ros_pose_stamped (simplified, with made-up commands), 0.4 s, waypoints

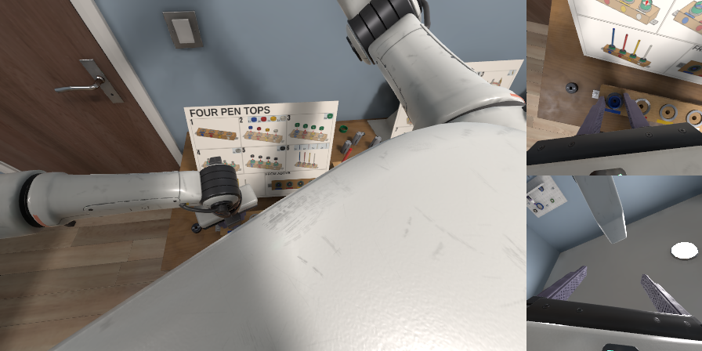R 326 -124 785, -67 51 55, -26 -84 47, 128. L 327 -67 49, 15 -2 -99, -14 -99 0, 44. Base. Head -34 57. Camera 128 -40 557, 46 -31 -83, -57 -82 0
right_pose: {position: {x: 0.3260, y: -0.1238, z: 0.7853}, orientation: {x: -0.387, y: 0.279, z: 0.879, w: 0.025}}
right_gripper: {position: 0.1280}
left_pose: {position: {x: 0.3273, y: -0.0673, z: 0.0492}, orientation: {x: 0.995, y: -0.071, z: 0.075, w: 0.004}}
left_gripper: {position: 0.0439}
base: {forward: 0.0000, left: 0.0000, turn_left: 0.000}
head: {pan: -0.601, tilt: 0.986}

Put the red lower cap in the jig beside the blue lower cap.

right_pose: {position: {x: 0.3766, y: -0.0389, z: 0.6931}, orientation: {x: -0.441, y: 0.445, z: 0.773, w: 0.102}}
left_pose: {position: {x: 0.3274, y: -0.0673, z: 0.0490}, orientation: {x: 0.995, y: -0.071, z: 0.075, w: 0.004}}
base: {forward: 0.0002, left: 0.0000, turn_left: 0.000}
head: {pan: -0.599, tilt: 0.986}
